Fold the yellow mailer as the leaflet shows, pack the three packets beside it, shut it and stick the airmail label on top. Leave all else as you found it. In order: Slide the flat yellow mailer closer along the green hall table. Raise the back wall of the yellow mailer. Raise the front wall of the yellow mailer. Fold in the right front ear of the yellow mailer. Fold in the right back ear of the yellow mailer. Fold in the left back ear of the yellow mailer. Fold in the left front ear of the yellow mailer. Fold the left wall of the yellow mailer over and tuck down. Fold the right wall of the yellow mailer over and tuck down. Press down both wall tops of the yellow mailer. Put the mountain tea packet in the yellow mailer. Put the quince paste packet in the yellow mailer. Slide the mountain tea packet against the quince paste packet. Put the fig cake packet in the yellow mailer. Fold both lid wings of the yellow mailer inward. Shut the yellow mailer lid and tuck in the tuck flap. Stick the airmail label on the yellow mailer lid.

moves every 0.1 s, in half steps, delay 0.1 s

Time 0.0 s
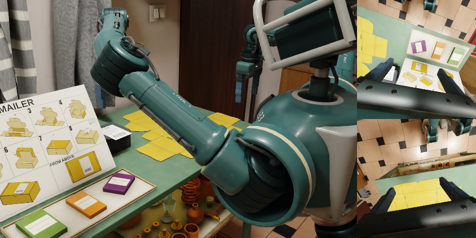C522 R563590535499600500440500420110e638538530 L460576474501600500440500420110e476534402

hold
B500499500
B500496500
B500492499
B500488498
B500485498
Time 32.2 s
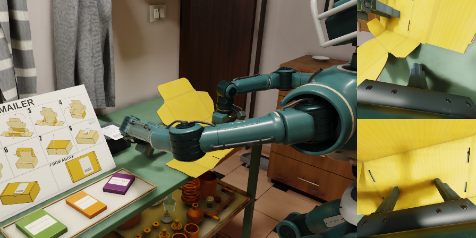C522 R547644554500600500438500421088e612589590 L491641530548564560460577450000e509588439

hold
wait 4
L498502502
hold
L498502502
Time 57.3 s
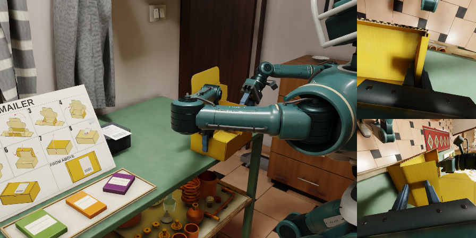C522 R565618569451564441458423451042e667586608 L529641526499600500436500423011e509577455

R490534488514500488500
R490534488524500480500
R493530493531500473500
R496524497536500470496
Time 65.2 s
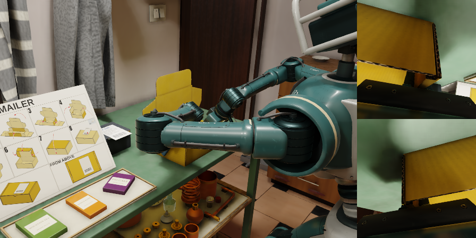C522 R530640562460585534435500424010e614576580 L491642520459585534436500423010e488581433

R503534505507500497500 L498534500495502505500
R503534507512500492510 L496534497492502511510
R505534509516500489507 L494534497489502514507
R505534509518500489500 L493536495485500516500
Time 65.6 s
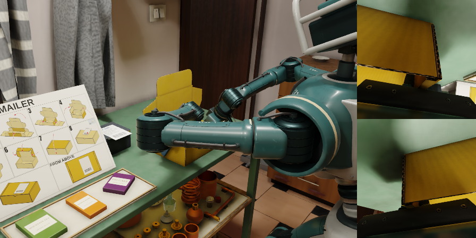C522 R530641562462585536436504424014e613576580 L491642520458585531435496424010e489580434

R501532506513500494500 L494534499490500512500
hold
L496534499499498508500
R501532504506504499500
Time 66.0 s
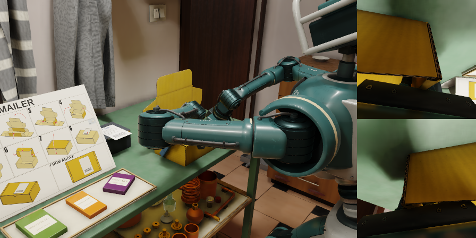C522 R531641563466585540437511423019e610575579 L490642520455585527434489425018e489580437

L496534499
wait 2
R500526502504504503506 L498528500504496503506
R498520500497504506512 L498522502508496499512
R496508497492502511500 L500510500513494496500
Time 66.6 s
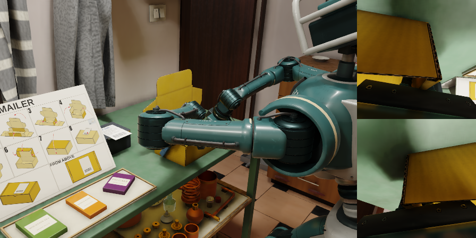C522 R530641562465585539437510423023e611576579 L491642520456585527434490425019e489580436

R496492497492500513500e523498510 L500496500514494492500e496500477
R501472496493500507500e517482505 L503476496507496493500e498498486
R507450495492500497500e509470504 L507452493499498494500e495470493
R507430495488502488500e502458498 L517434487490500486500
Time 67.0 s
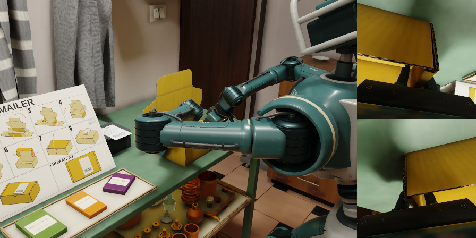C522 R530638561461586532437500423030e615574580 L491640520461586532436499423029e488580433

R506418499485500481500 L522420481483500479504
R509422504486488475500 L511418470478500474500
R518436513489476472500 L495424459478500474511
R531454530495462473500 L465450435485500481500
